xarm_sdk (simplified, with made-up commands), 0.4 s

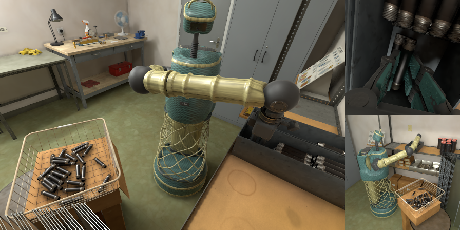R 633 344 1161, -25 8 -96, 90 -34 -27, 21. Base. Camera 1150 142 1587, -79 -18 -58, -26 96 6
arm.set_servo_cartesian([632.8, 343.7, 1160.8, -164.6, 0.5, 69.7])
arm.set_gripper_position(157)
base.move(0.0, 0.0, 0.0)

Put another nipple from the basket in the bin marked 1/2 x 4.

arm.set_servo_cartesian([618.4, 348.4, 1153.1, -164.6, 0.5, 69.7])
arm.set_gripper_position(0)
base.move(-0.1, 0.0, 0.0)
